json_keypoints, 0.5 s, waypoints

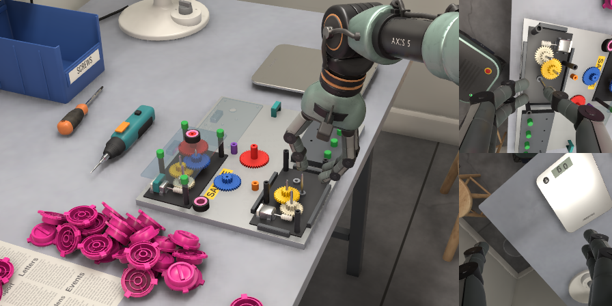R 621 -18 216, 0 0 -100, 0 100 0, 126, tips 0 -75 146, 12 74 147, -12 74 147. L 248 360 78, 16 12 -98, 78 59 20, 19, tips 0 20 147, 12 -17 147, -12 -17 146. Base. Camera -415 923 735, 69 -43 -59, -55 -83 -4
{"right": {"points": [621.8, -18.2, 335.9, 621.4, -91.5, 216.1, 621.5, 54.6, 215.8], "thumb": [0.0, -74.9, 145.6], "index": [11.5, 73.6, 146.7], "middle": [-11.5, 73.6, 146.7]}, "left": {"points": [228.8, 345.7, 195.5, 263.3, 371.3, 81.8, 232.5, 348.2, 74.0], "thumb": [0.0, 19.8, 146.7], "index": [11.5, -16.6, 146.9], "middle": [-11.5, -16.6, 146.4]}, "base": [0.0, 0.0, 0.000]}

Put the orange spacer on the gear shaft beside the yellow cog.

{"right": {"points": [621.9, -17.4, 336.3, 621.6, -90.8, 216.5, 621.6, 55.3, 216.1]}, "left": {"points": [276.0, 376.1, 206.1, 283.5, 403.5, 88.0, 273.4, 366.6, 85.0], "thumb": [0.0, 18.8, 145.7], "index": [11.5, -17.1, 146.9], "middle": [-11.5, -17.1, 146.3]}, "base": [0.6, 0.3, -0.001]}
